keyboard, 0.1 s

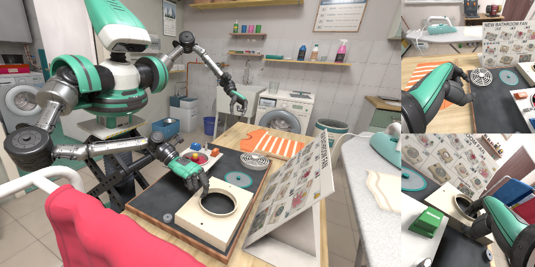R 16 428 533, 32 93 -19, 80 -37 -48, 21, tips 15 28 124, 24 64 125, 6 64 125, -9 40 58, -21 40 53. L 202 283 977, -19 81 -55, -95 0 32, 18, tips 15 -24 125, 15 -70 126, 7 -43 74, -10 -40 66, -21 -39 60. Base. Camera 498, 2 38 93, 100 -5 0

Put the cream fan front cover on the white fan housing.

R> a1 r19 w4 x15 L> x1
